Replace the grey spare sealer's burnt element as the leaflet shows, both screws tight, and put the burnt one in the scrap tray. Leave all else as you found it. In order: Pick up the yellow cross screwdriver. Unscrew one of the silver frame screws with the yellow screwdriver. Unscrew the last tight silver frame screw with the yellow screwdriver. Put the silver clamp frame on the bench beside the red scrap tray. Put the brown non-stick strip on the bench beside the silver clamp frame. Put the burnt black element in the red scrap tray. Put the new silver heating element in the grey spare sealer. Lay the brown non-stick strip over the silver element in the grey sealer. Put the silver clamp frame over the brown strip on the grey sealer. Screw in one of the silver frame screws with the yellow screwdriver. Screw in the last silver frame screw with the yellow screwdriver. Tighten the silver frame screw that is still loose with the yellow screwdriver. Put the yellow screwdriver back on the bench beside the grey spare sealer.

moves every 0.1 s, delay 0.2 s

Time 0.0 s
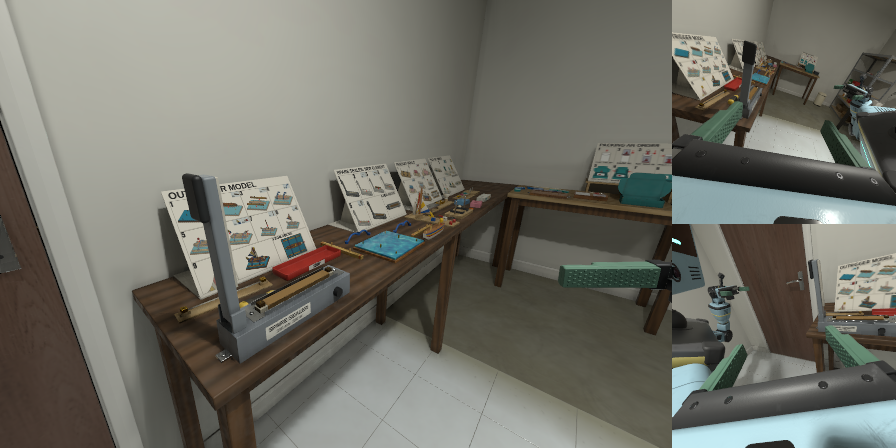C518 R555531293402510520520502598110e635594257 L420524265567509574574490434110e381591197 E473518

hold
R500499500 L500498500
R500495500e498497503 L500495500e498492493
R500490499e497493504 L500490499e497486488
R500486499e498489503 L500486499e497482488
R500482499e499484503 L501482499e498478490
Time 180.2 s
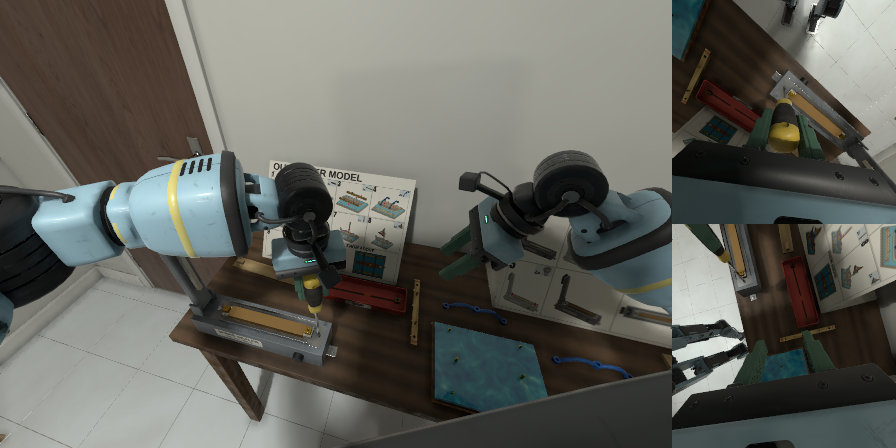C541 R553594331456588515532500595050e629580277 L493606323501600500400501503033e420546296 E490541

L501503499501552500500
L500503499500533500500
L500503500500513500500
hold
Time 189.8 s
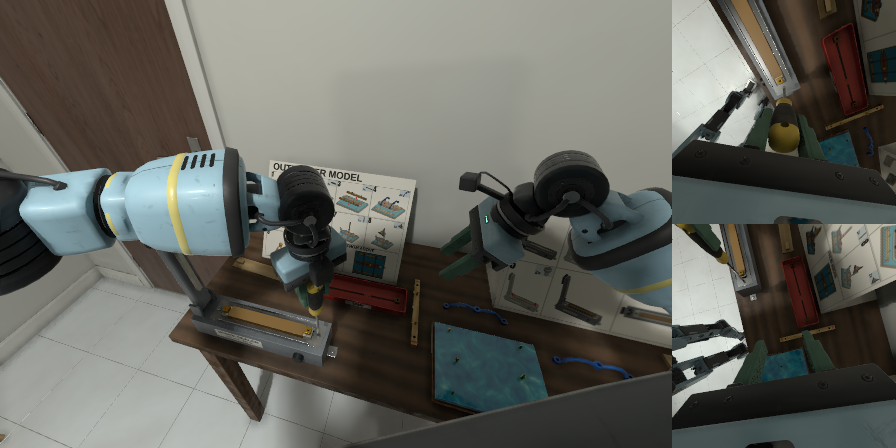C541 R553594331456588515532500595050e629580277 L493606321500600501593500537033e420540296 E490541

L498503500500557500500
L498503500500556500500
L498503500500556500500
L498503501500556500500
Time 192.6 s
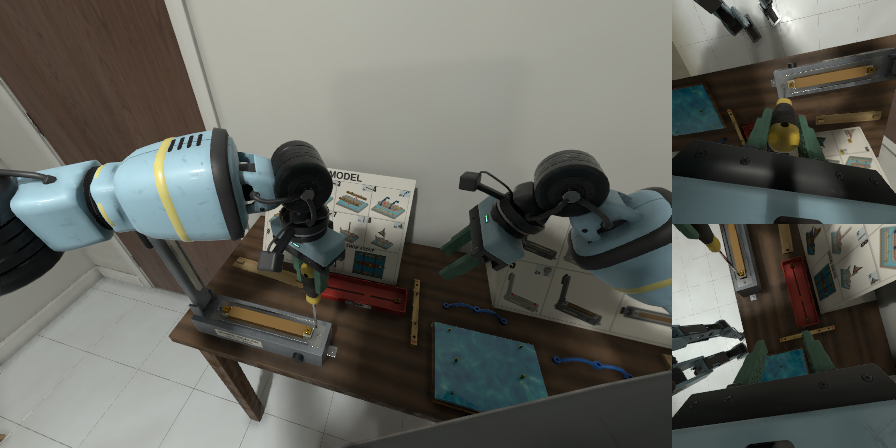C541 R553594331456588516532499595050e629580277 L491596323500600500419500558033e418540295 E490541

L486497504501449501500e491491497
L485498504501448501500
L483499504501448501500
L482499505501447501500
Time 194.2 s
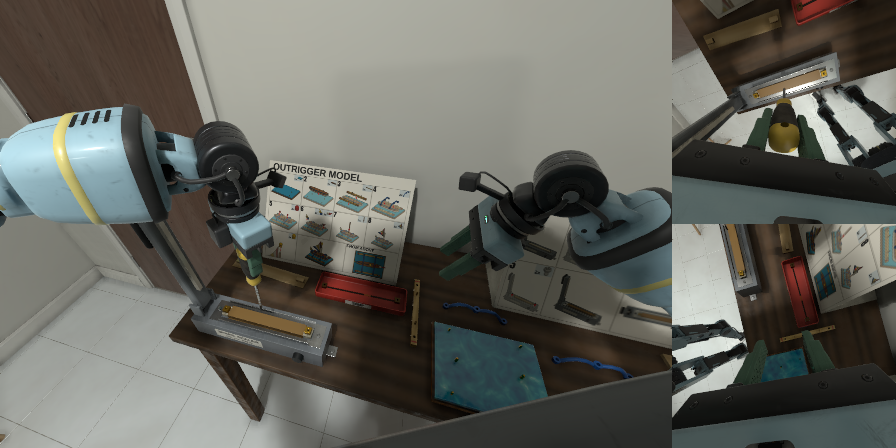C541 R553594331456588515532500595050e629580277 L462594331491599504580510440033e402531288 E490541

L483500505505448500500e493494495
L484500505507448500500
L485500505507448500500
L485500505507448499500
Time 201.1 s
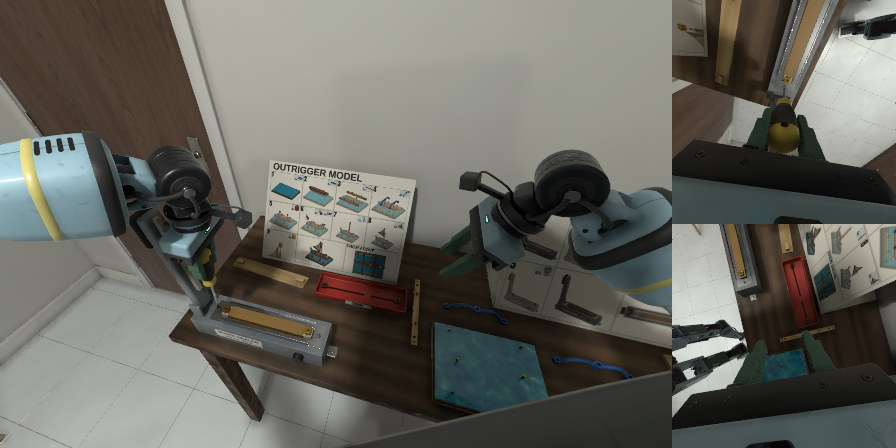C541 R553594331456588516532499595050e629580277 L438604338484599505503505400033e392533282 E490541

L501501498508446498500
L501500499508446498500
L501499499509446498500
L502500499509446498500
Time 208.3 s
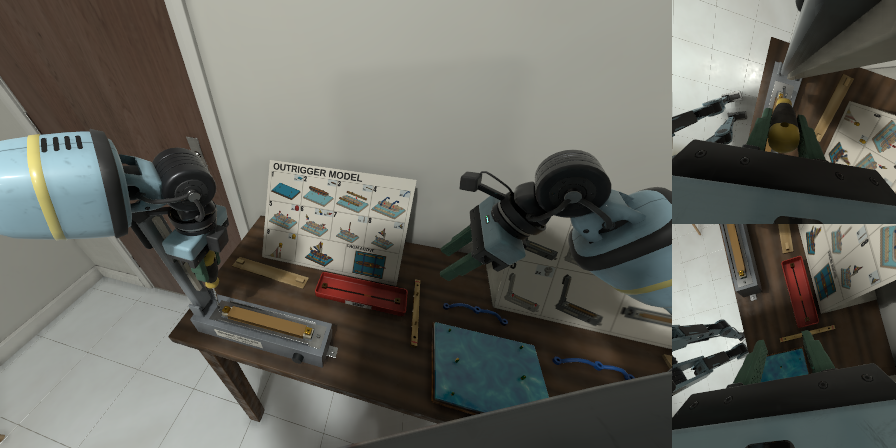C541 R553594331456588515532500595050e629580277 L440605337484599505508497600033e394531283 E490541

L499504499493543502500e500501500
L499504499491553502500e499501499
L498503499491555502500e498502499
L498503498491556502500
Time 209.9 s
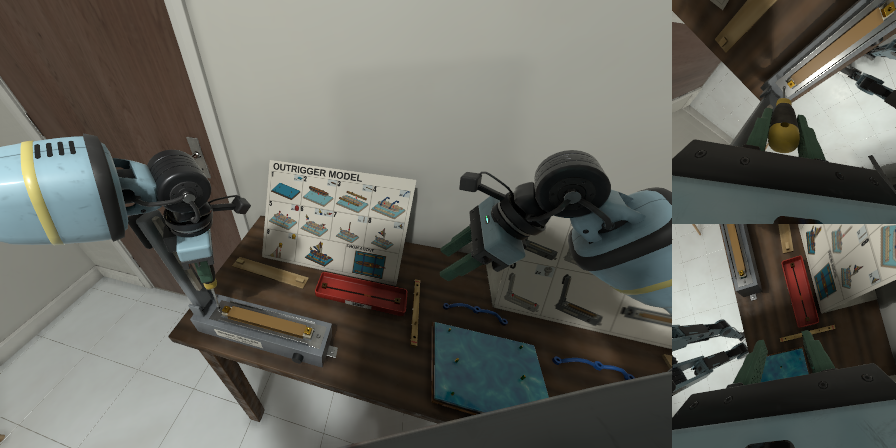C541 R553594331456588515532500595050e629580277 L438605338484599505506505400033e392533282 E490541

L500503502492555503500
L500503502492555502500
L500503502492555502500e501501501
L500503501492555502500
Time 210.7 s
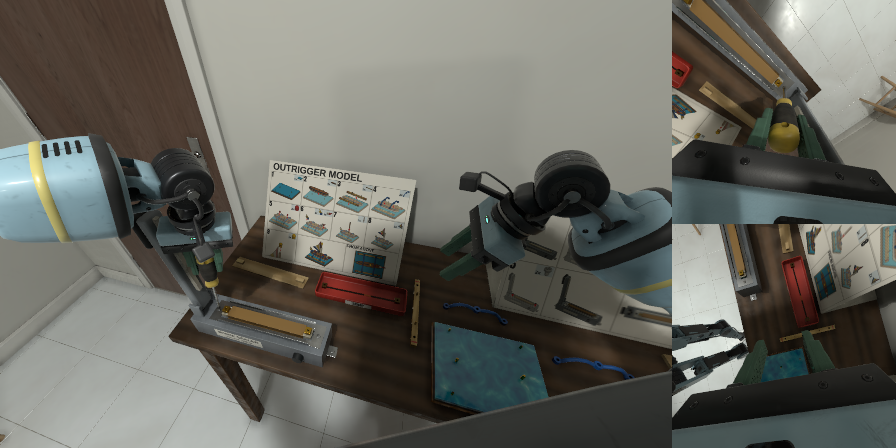C541 R553594331456588515532500595050e629580277 L439606339484599504402484493033e393534283 E490541

L500503500
hold
hold
L500499500501498500500
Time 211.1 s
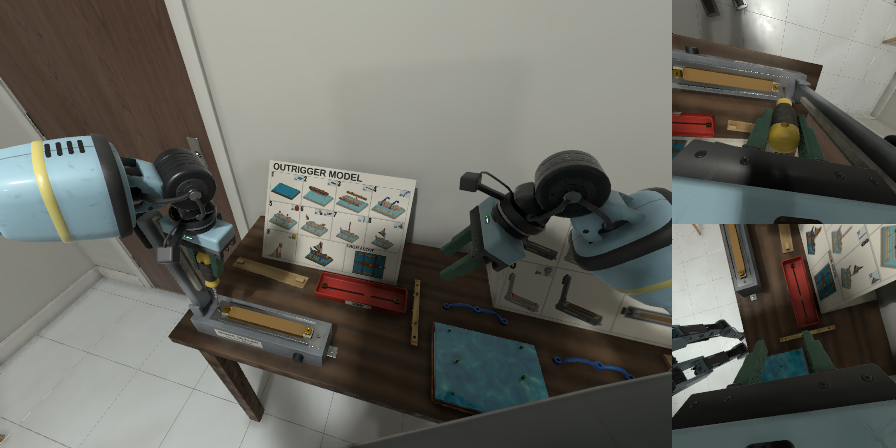C541 R553594331456588515532500595050e629580277 L439606338484599504407483532033e394534283 E490541

L501495500502492500500
L500495500504474499500
L499499500507456498500
L498501500508448498500
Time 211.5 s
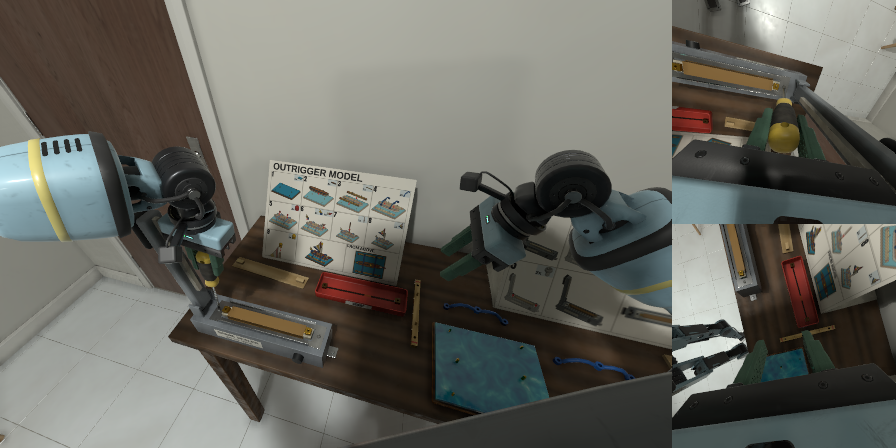C541 R553594331456588515532500595050e629580276 L439604338484599505402483513033e394533283 E490541

L498500500508446498500e500498499
L498500500508446497500
L499500499509446497500
L499501498508446498500
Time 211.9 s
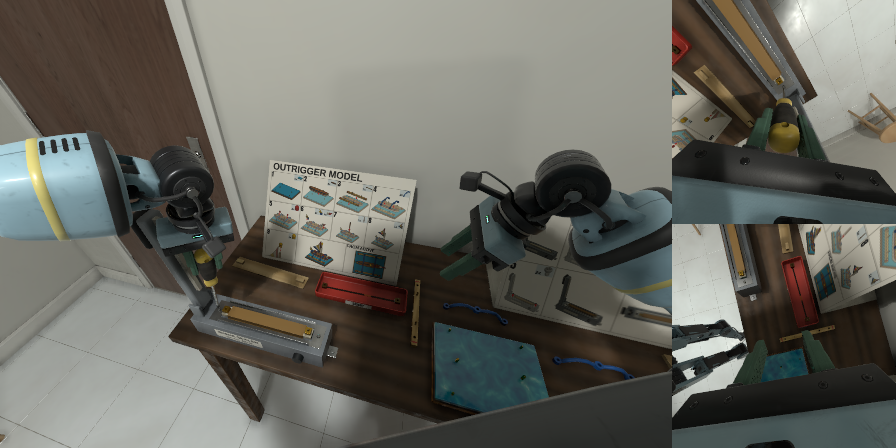C541 R553594331456588516532499595050e629580277 L438604339484599505423490437033e393533283 E490541

L499500498508446498500e500496499
L499500498508446498500
L500499498508447498500
L500500498508447498500
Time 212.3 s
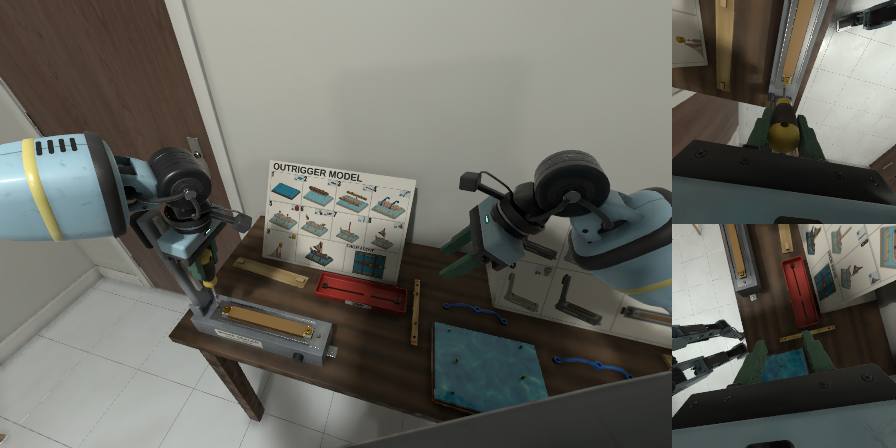C541 R553594331456588516532499595050e629580277 L438605338484599505493504400033e393532282 E490541

L500500499508447498500
L501500499508446498500e501496500
L502500498509446498500
L502500498509446498500
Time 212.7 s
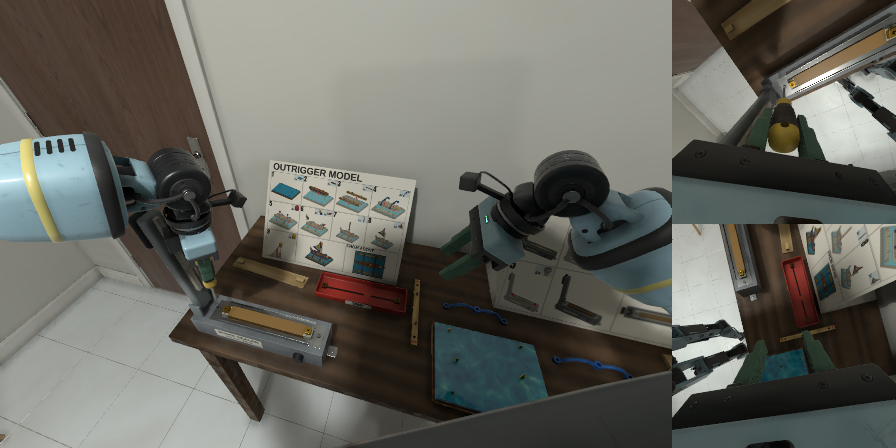C541 R553594331456588515532500595050e629580277 L438605337484599504567514427033e393532282 E490541

L501500499508446497500
L501500500508446497500e502497501
L502501500508446498500
L503500500508447498500
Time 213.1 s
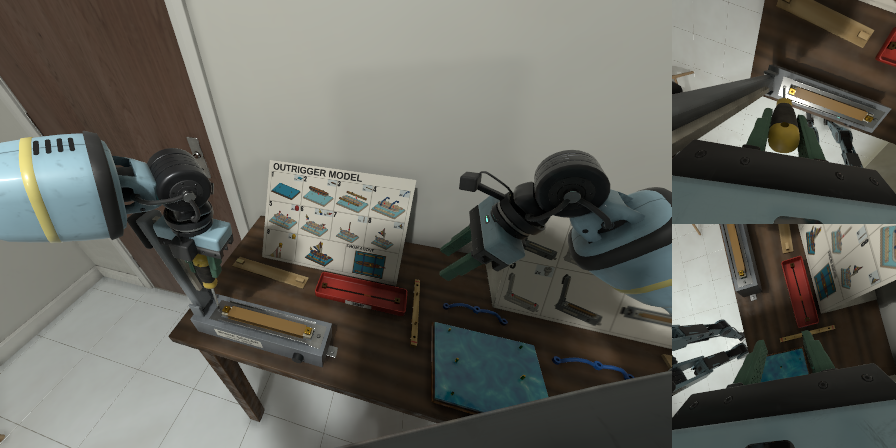C541 R553594331456588515532500595050e629580277 L439605337484599505599516502033e393531282 E490541

L502500501508447498500
L501500501508445498500
L501500501508445498500e504496501
L501500502508446498500
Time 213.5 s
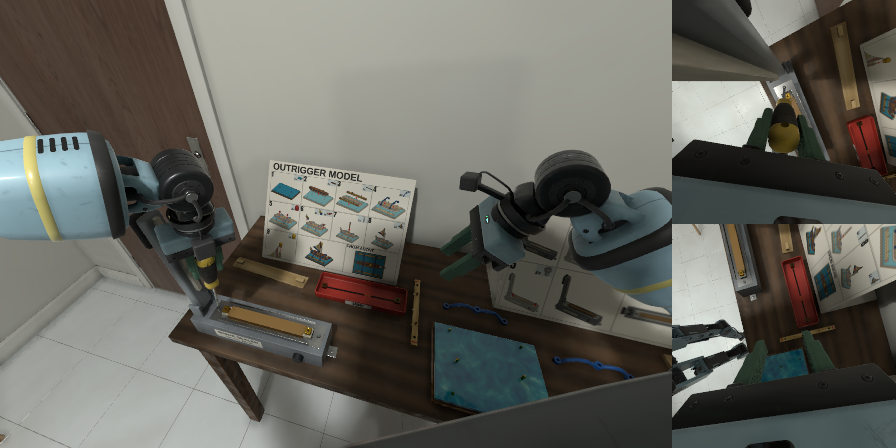C541 R553594331456588515532500595050e629580277 L439605337484599505566507575033e394530283 E490541

L501500502508450498500
L500504500505468499500
L499505500501493500500
L499504500496521500500
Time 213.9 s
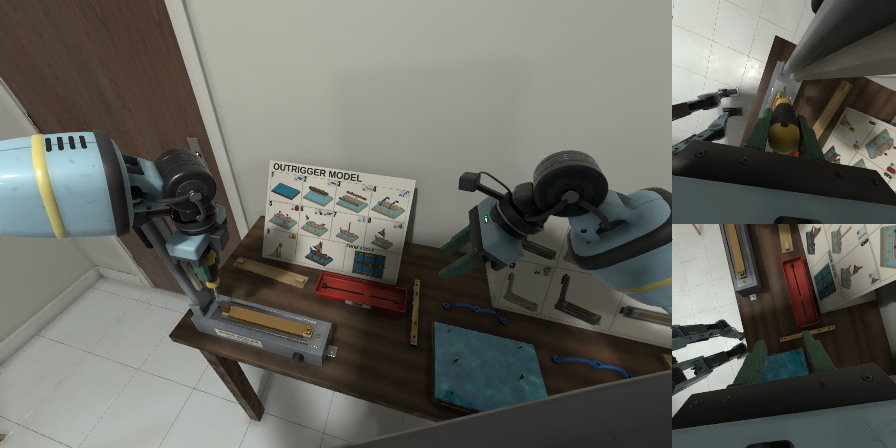C541 R553595331456588515532500595050e629580277 L440606338483598505505496600033e395530283 E490541

L499504499493544501500
L499504498492554502500e497501499
L498503498491555502500e498500499
L498503499491555502500
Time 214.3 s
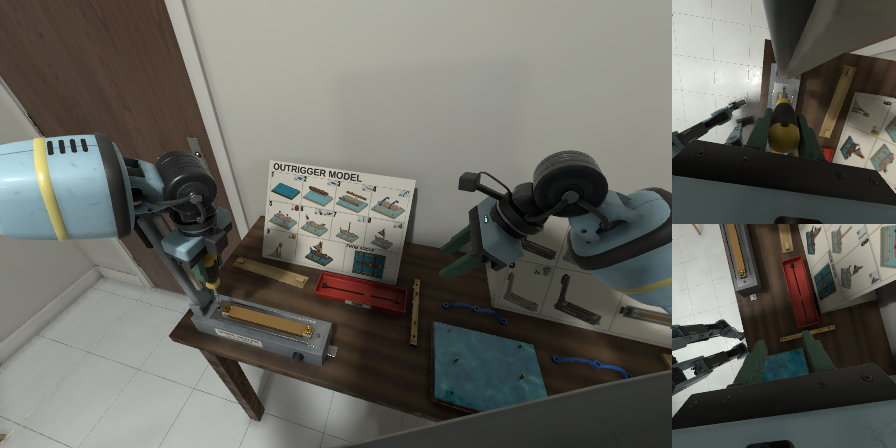C541 R553594331456588515532500595050e629580277 L439606337483598505554505584033e395530283 E490541

L497503499491555502500
L497503499491556502500
L497502499491556502500
L497502500491556502500e499500499
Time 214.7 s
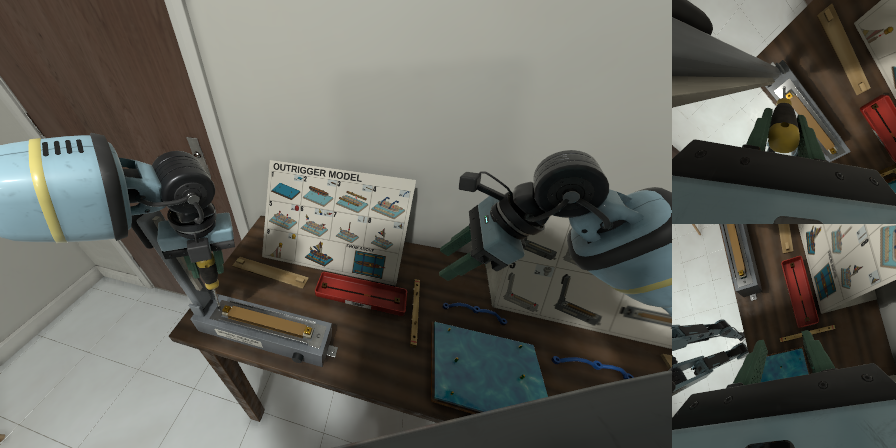C541 R553594331456588515532500595050e629580277 L439606337484599505597515516033e393532283 E490541

L497502500491556502500
L498502500492555503500
L498502501492556503500
L498502502491555503500
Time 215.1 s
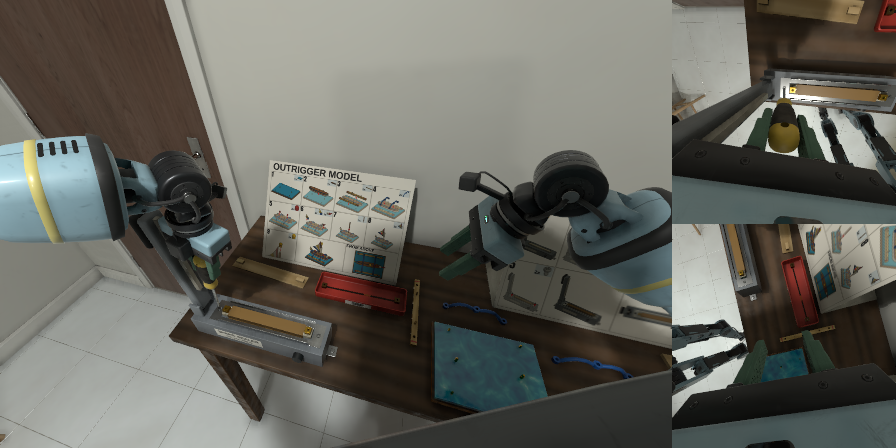C541 R553594331456588515532500595050e629580277 L438606337484599505570515430033e393532283 E490541

L498502502491555502500e500501501
L498502502492556503500
L499502502492556503500
L499503502492555503500
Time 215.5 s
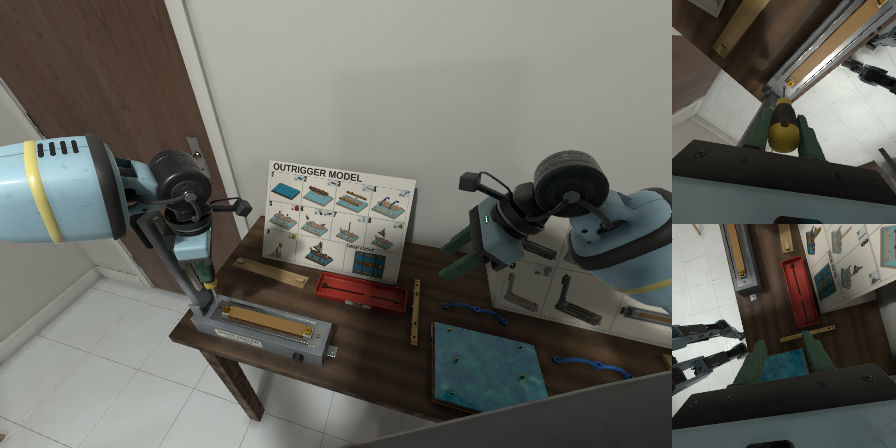C541 R553594331456588515532500595050e629580277 L438606338484599505505506400033e393532282 E490541

L499503502492555502500e502500501
L500503502492555502500
L500503502492555503500
L501503501492555503500
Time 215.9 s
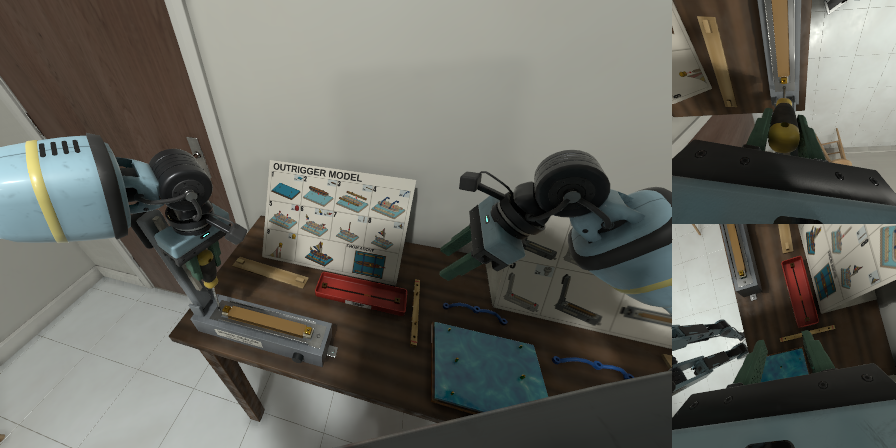C541 R553594331456588516532499595050e629580277 L438606339484599505431492428033e393533283 E490541

L501503501492556502500
L501503501492556502500
L501503500492552502500e501500501
L501503500495533501500
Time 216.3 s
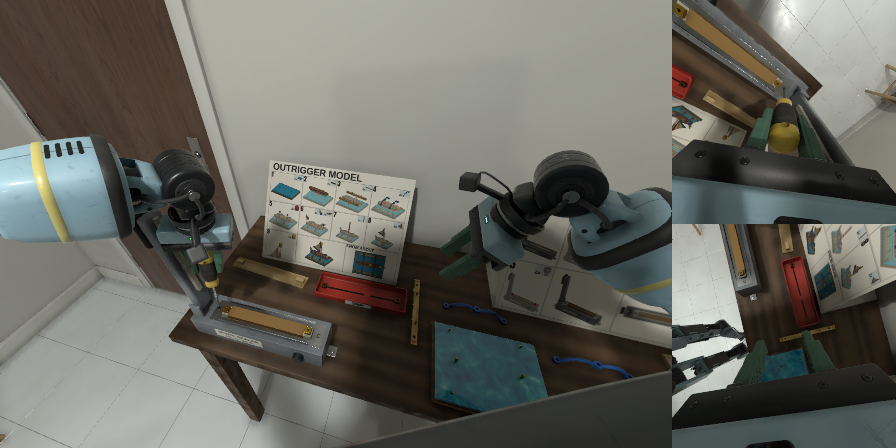C541 R553594331456588515532500595050e629580277 L439606339484599504401484504033e394534283 E490541

hold
hold
hold
L500499500501498500500
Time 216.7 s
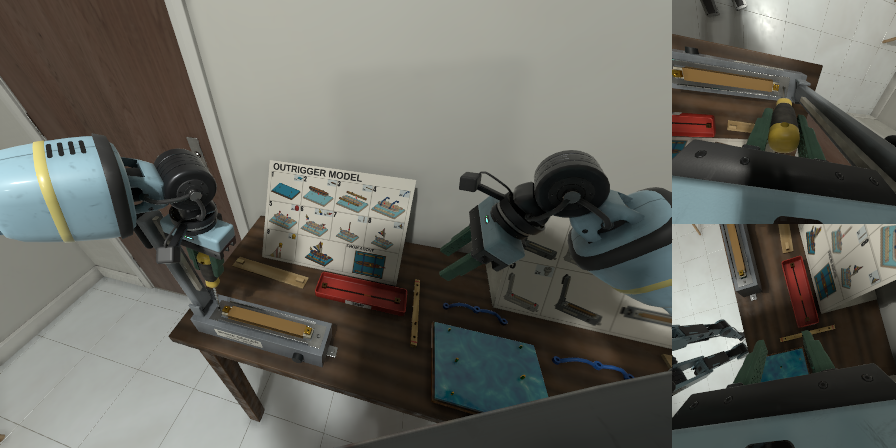C541 R553594331456588515532500595050e629580277 L439606339484599504407483532033e394534284 E490541

L500495500502492500500
L499495500504474499500
L499499500507456498500
L499502500508448498500
L498500500508446497500e500497499
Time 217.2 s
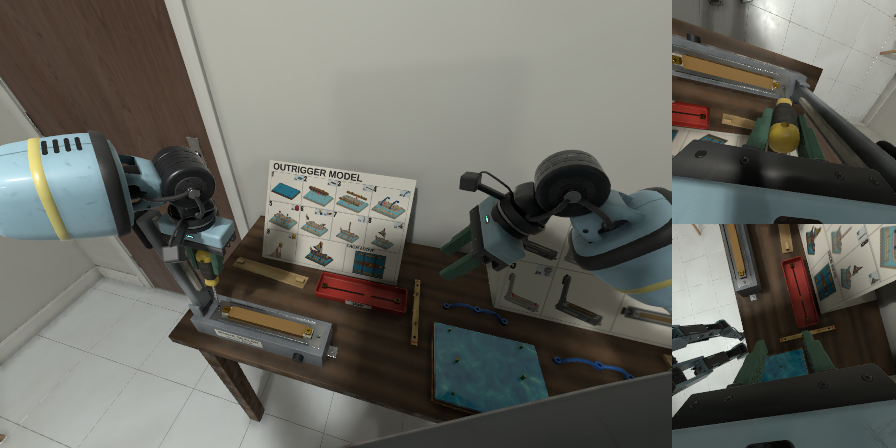C541 R553594331456588516532499595050e629580277 L439605338484599505401483504033e394533283 E490541

L498499499508446497500
L498499499508446498500
L499501498508447498500
L500500499508446498500
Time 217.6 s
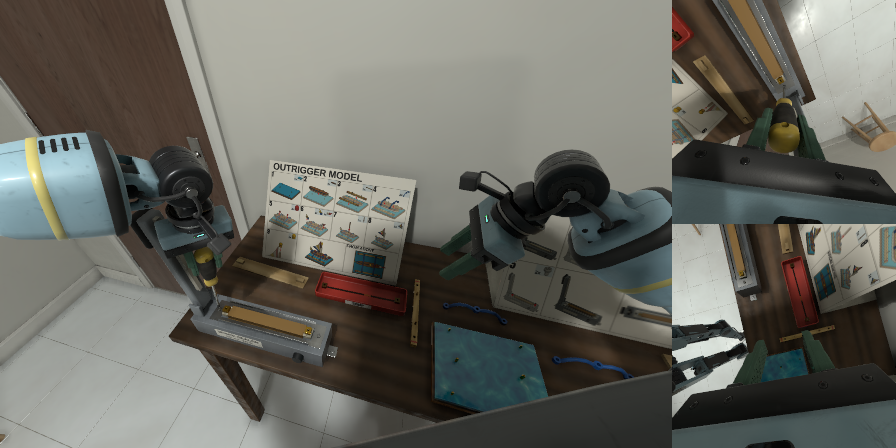C541 R553594331456588516532499595050e629580277 L438605339484599505430492429033e393533283 E490541

L500500499508446498500e500496499
L500500498508446498500
L500500498509447498500
L500500498509447498500
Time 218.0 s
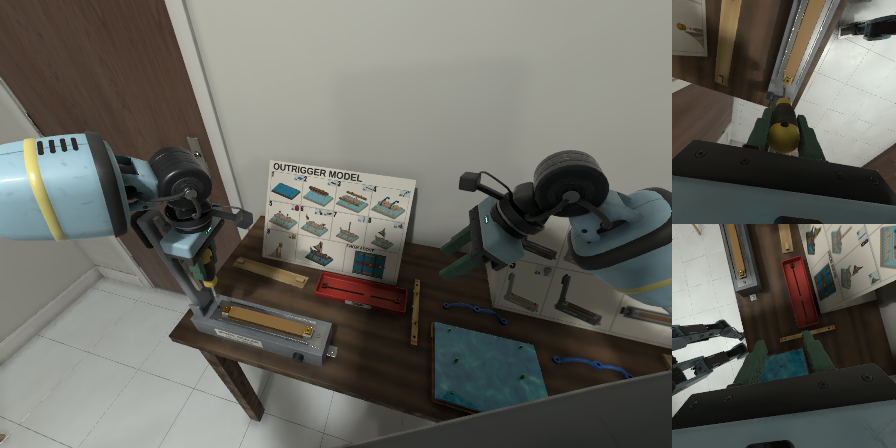C541 R553594331456588515532500595050e629580277 L438605338484599504503505400033e393532282 E490541

L501500498508446498500e501496500
L501500499508446498500
L502500499508446498500
L502500499508446498500
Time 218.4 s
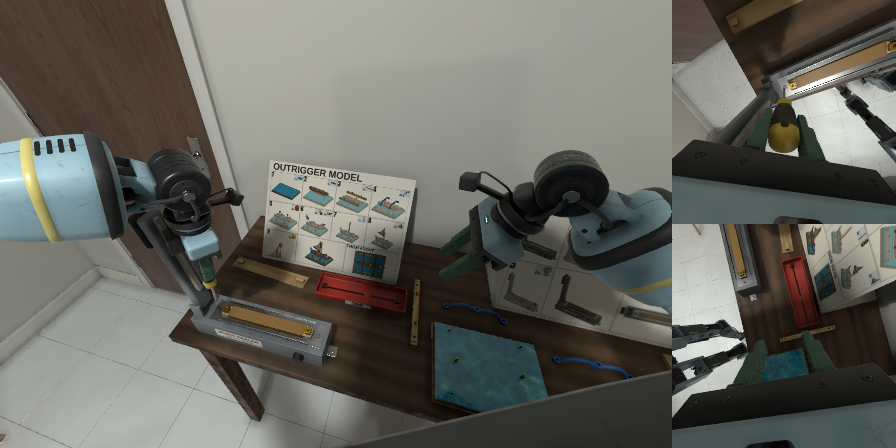C541 R553594331456588515532500595050e629580277 L438605337484599505575515435033e393531282 E490541

L502500499508446498500
L502501500508447498500e502496501
L502500500509446498500
L502500501509447498500
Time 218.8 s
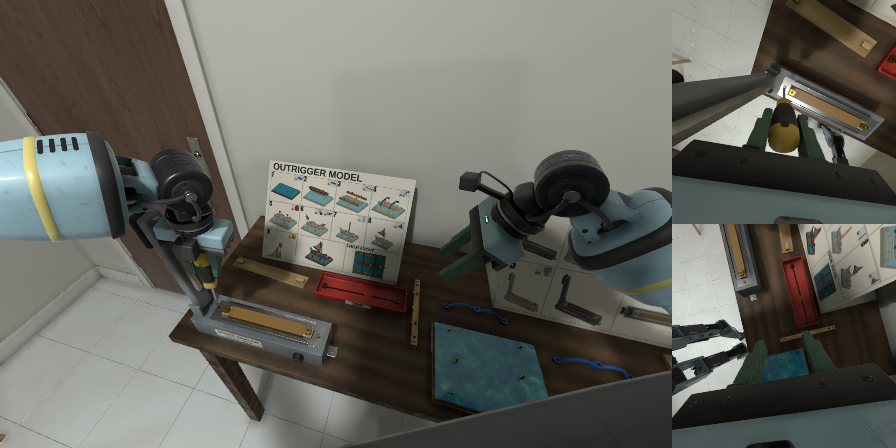C541 R553594331456588515532500595050e629580277 L439605337484599504598516512033e394530283 E490541

L502499501508446497500
L501500501508446497500e503497501
L501500502508445498500
L501500502507450498500
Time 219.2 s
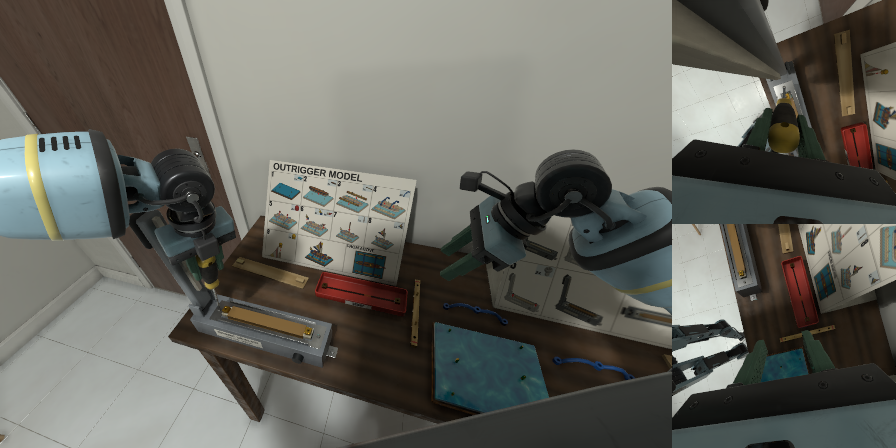C541 R553594331456588515532500595050e629580276 L440605337484599505558506581033e395529283 E490541

L500504500504469499500
L499506500501493500500
L499505499497521501500
L499504498493543501500
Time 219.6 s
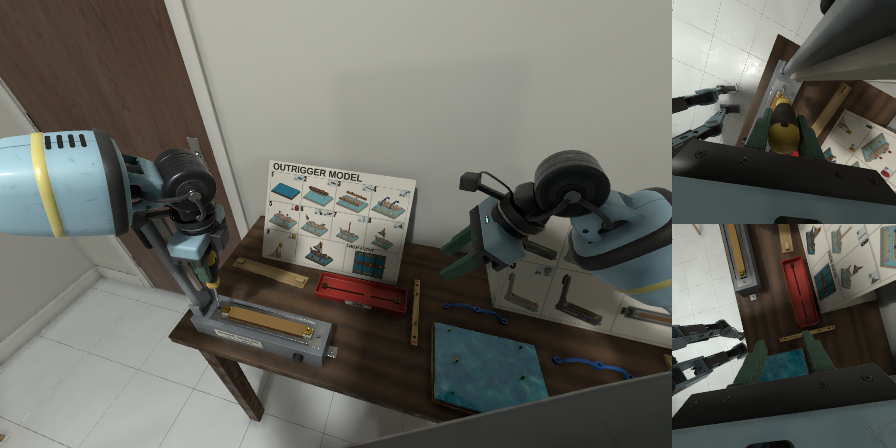C541 R553594331456588515532500595050e629580277 L440606338483598505505496600033e396529283 E490541

L498503498491553501500e497502499
L498503499491556502500
L498503498491556502500
L498503499491555502500
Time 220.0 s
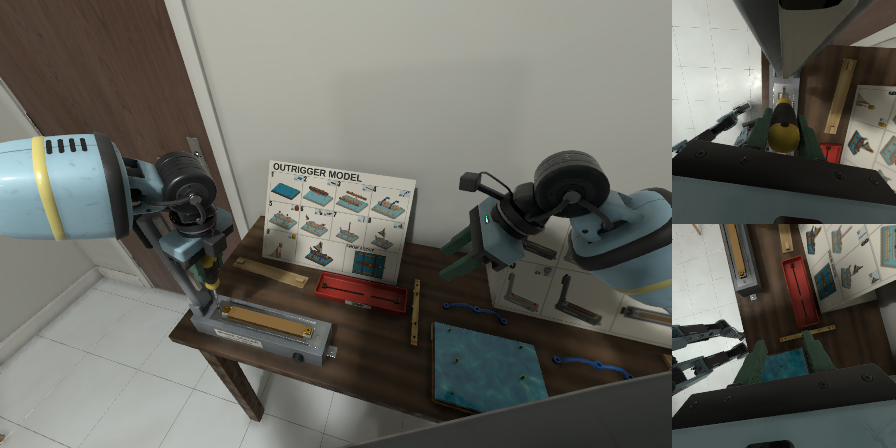C541 R553594331456588515532500595050e629580277 L439606337484599505562507578033e395529283 E490541

L497502499491555502500e498502498
L497502499491555502500
L497502500491555502500
L497502501491555503500
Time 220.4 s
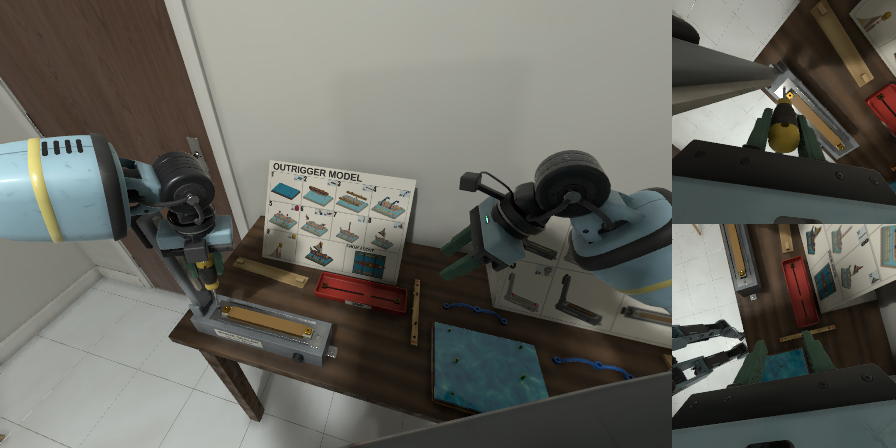C541 R553594331456588516532499595050e629580277 L439606337484599505599516506033e393531282 E490541

L497502501491555502500e499501500
L497502501491555502500
L498502501492556503500
L498502501492555503500
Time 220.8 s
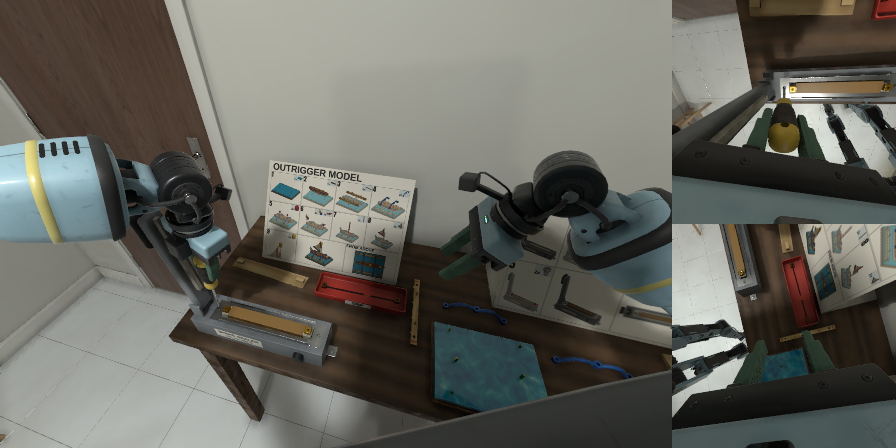C541 R553594331456588515532500595050e628580277 L438606337484599505570514430033e393531282 E490541

L498502502491555503500e501501501
L499502502491555503500
L499503502492555503500
L499503502492555502500
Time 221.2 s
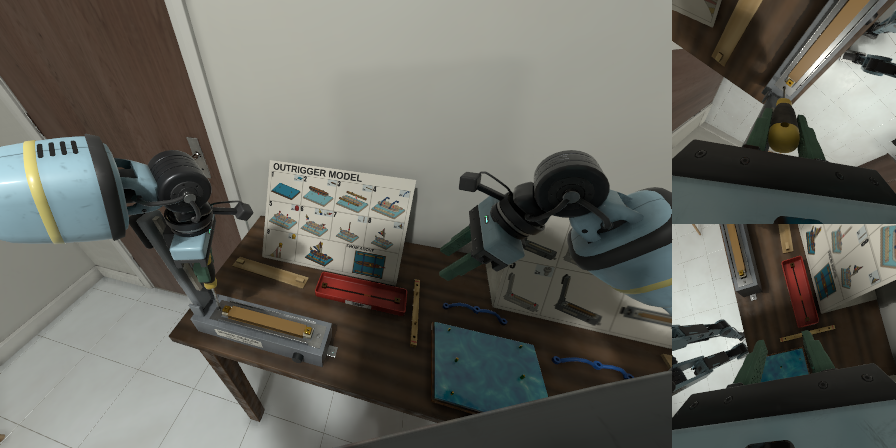C541 R553594331456588515532500595050e629580277 L438606338484599505495504400033e393532283 E490541

L500503502491556502500e502501501
L501503502492555503500
L501503501492554503500
L501503501492555502500
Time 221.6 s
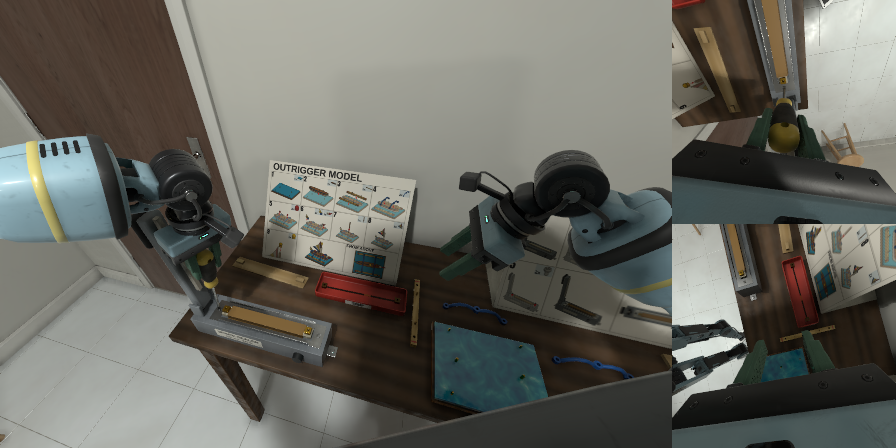C541 R553594331456588516532499595050e629580277 L438606339484599504423491436033e394533283 E490541

L501503501492556502500
L501503500492551502500e501500501
L500503500495532501500
L500503500499512500500
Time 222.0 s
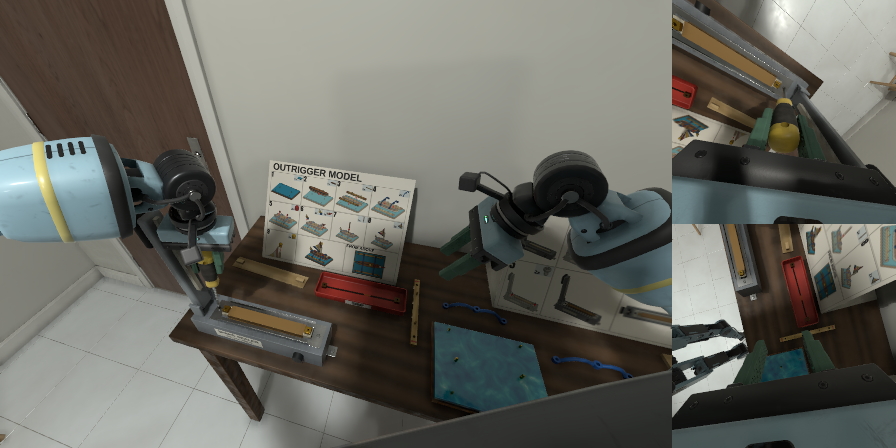C541 R553594331456588515532500595050e629580277 L439606339484599504402483514033e394534284 E490541

L499503500500503500500
hold
L500502501500499500500
L500499501500497500500
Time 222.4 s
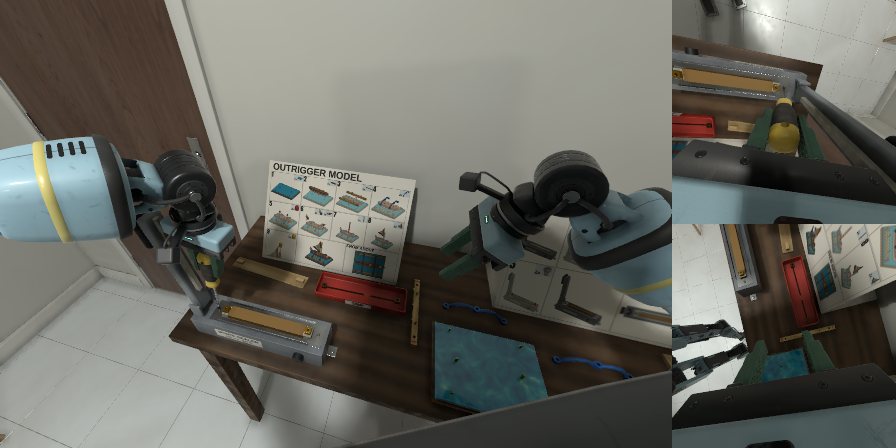C541 R553594331456588515532500595050e629580277 L439606339484599505407483533033e394533284 E490541

L501495500502491500500
L500495500505474499500
L499498500507456498500
L498501500507448497500
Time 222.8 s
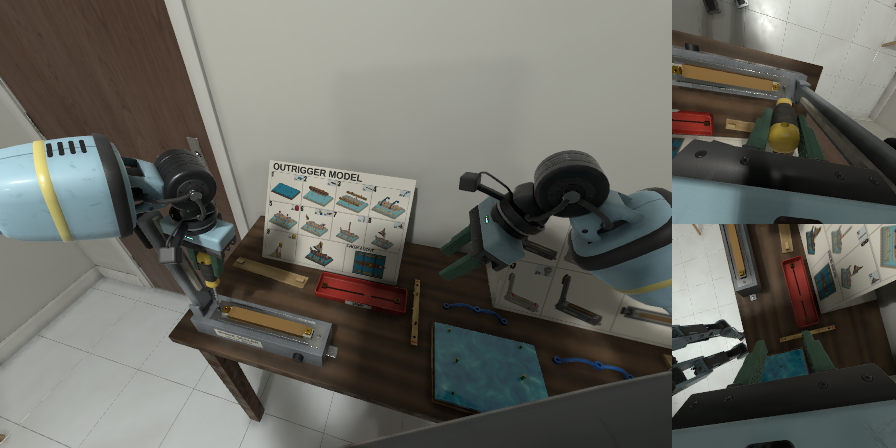C541 R553594331456588515532500595050e629580276 L439605338484599505404483521033e394533283 E490541

L498501500508446498500e500497499
L498500499508447498500
L499499499508447498500
L499500498508446498500
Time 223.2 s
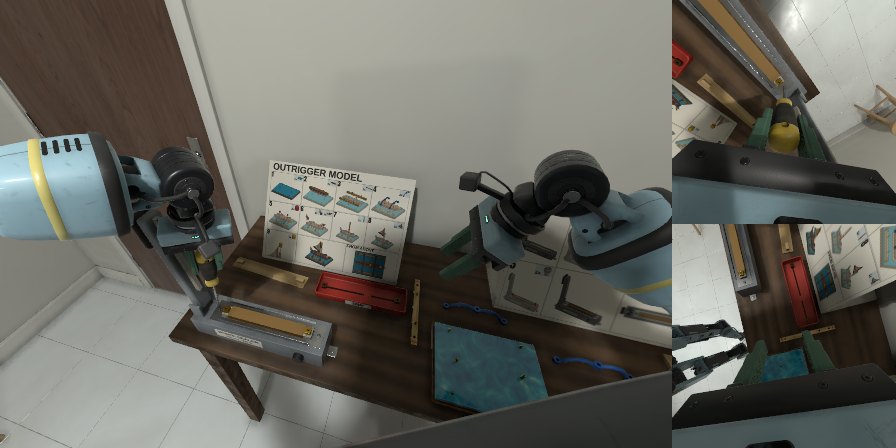C541 R553594331456588516532499595050e629580277 L438605339483599505417489445033e394532283 E490541

L500500498509446498500e499496499
L500500498509447498500
L500500499508446497500
L500500498508446497500
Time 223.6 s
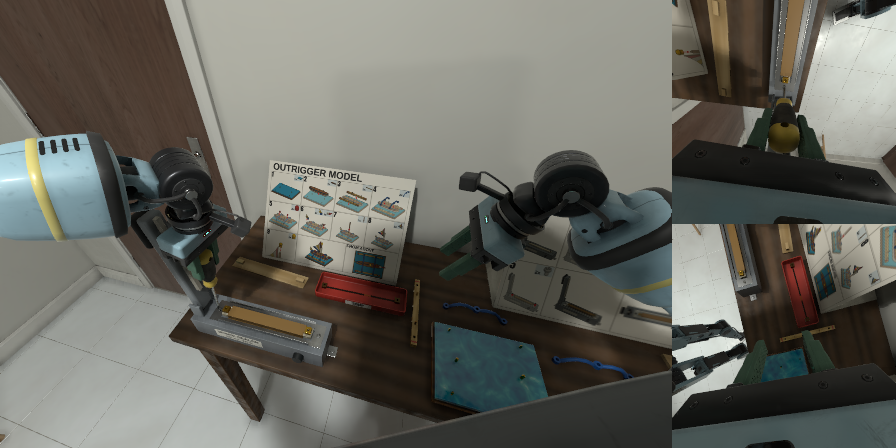C541 R553594331456588515532500595050e629580277 L438605338483598505482502402033e393531282 E490541

L500500498508446498500e501496499
L501500498508446498500
L502500499508447498500
L502502499508447498500
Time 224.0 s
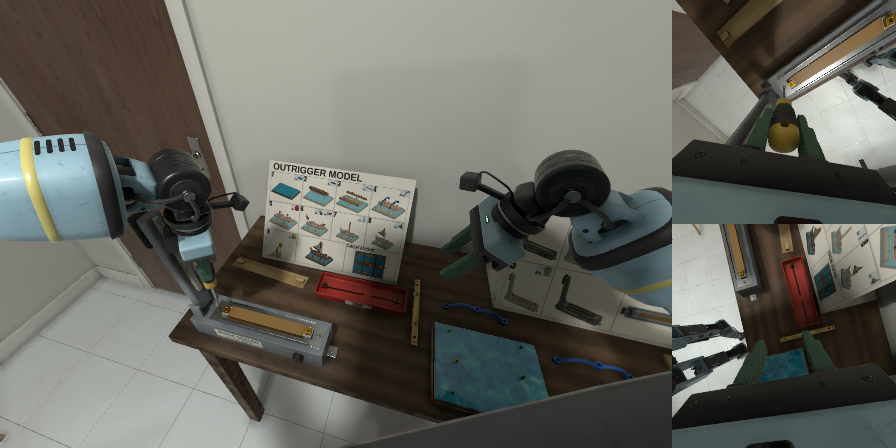C541 R553594331456588516532499595050e629580277 L438605337484599505560514421033e393530282 E490541

L501500499508446498500e502496501
L502500499508446498500
L502500500508446498500
L502500501509446498500
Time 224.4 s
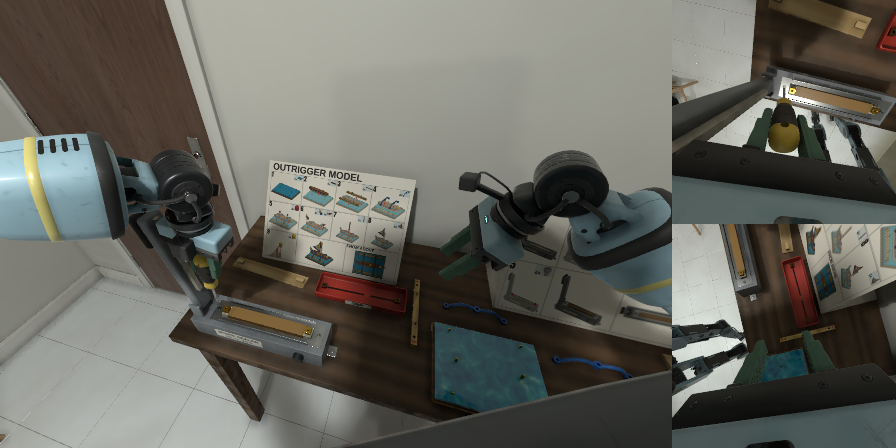C541 R553594331456588515532500595050e629580277 L439605337484599504598516491033e394530282 E490541

L502500501509446498500e503496501
L501500501508447498500
L501499501508446498500
L501500501508445497500
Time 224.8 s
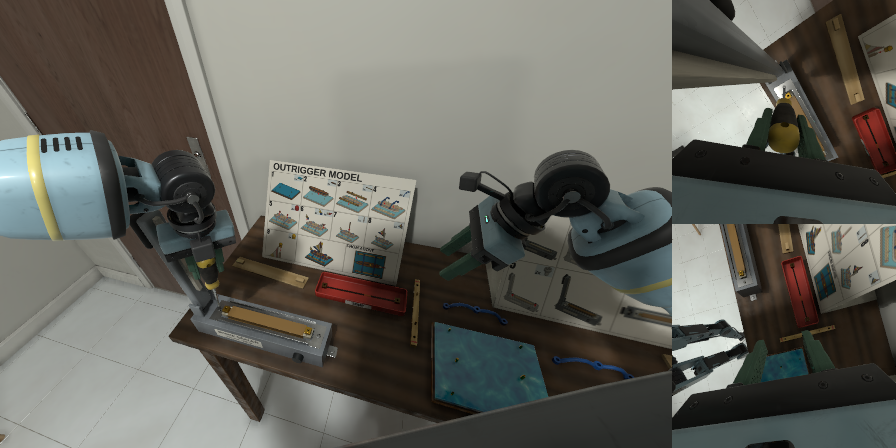C541 R553594331456588515532500595050e629580277 L440605337484599505574509567033e395528283 E490541

L501500502508449498500e503496501
L500500501505468499500
hold
L500500500
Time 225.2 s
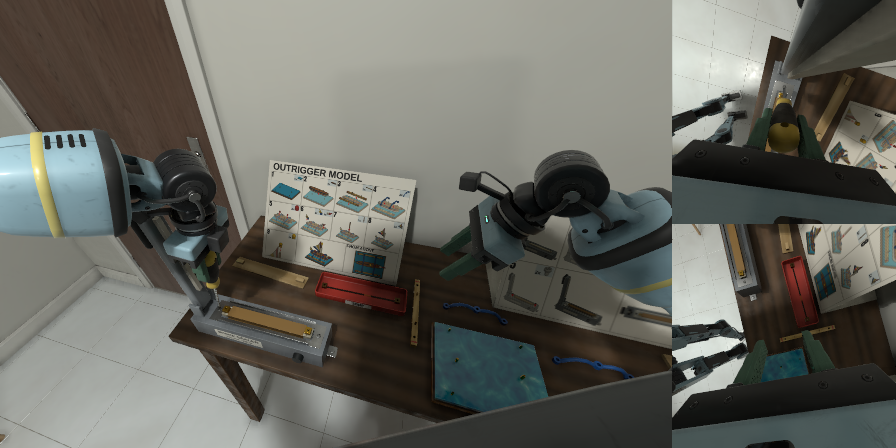C541 R553594331456588515532500595050e629580277 L440605337484599505508496600033e396527283 E490541

hold
L500501500
L499504500
L498507500499501500500
L499506500498511500500
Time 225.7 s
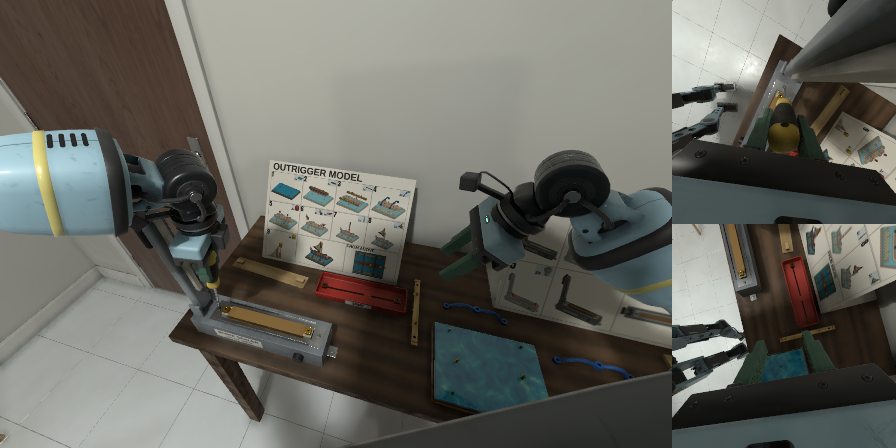C541 R553594331456588515532500595050e629580277 L440606337484599505504496600033e396528283 E490541

L499506499497522500500
L499506499496527500500
L499505499495527500500
L499505499495527501500
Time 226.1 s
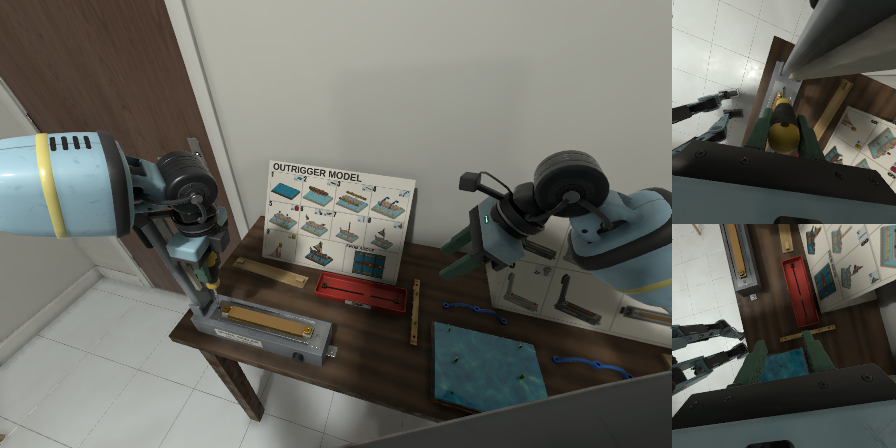C541 R553594331456588515532500595050e629580277 L439606338483598505530500595033e395529284 E490541

L499505499495528501500
L498505499496528501500e498501499
L497505499495528500500e498500498
L497504499495528500500
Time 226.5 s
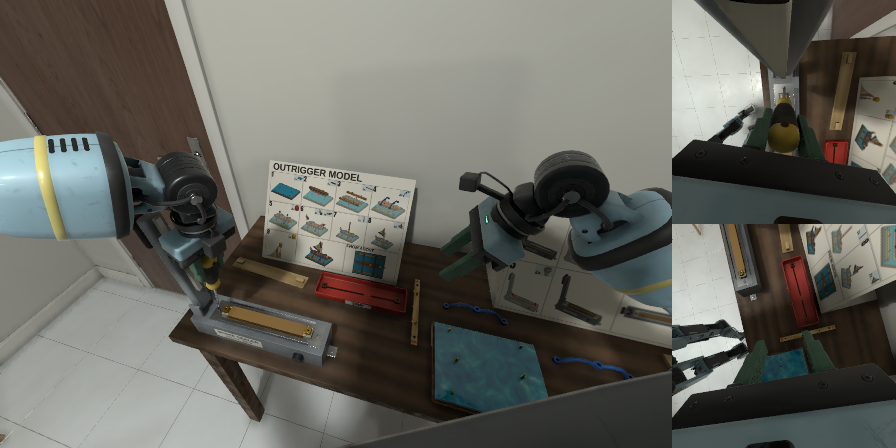C541 R553594331456588515532500595050e628580277 L439606337483598505562507578033e395529283 E490541

L498505499496527501500
L499505499496524501500
L498505499497520501500
L498505500497515500500
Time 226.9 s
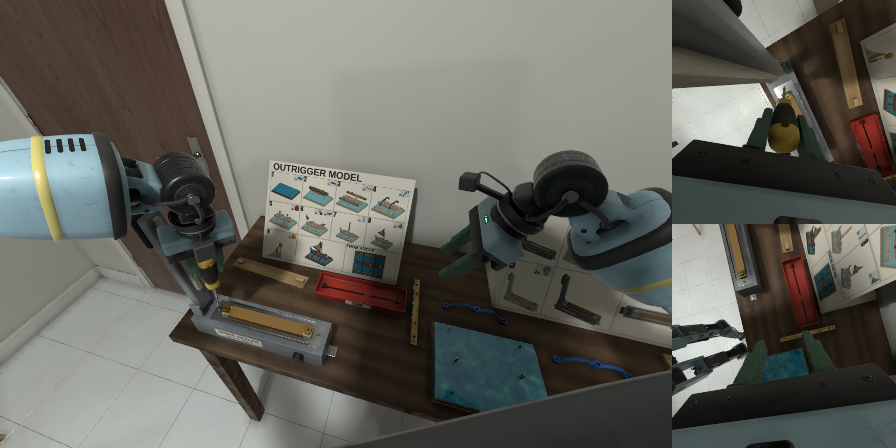C541 R553594331456588515532500595050e628580277 L439606337484599505587512547033e395529283 E490541

L498504500498510500500
L498505500499506500500
hold
hold
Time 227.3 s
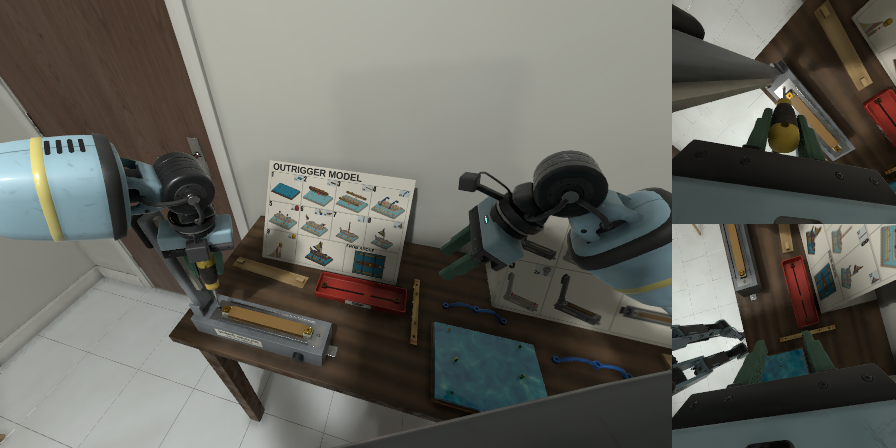C541 R553594331456588515532500595050e628580277 L439606337484599505595514529033e394530283 E490541

L498505500498511500500
L498504500496522501500
L498504500496526501500
L498504500496526501500
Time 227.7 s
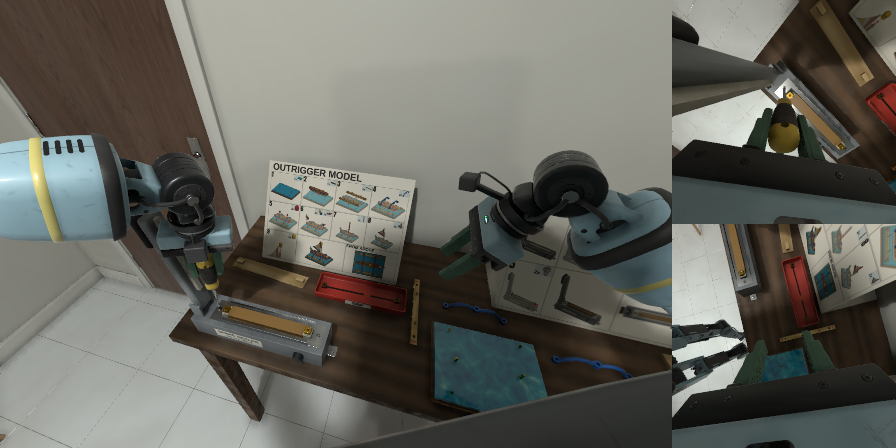C541 R553594331456588515532500595050e628580277 L439606337484599505598516512033e394530283 E490541

L498504500496524501500
L498504500497519501500
L498504500497514501500
L498505500498511501500
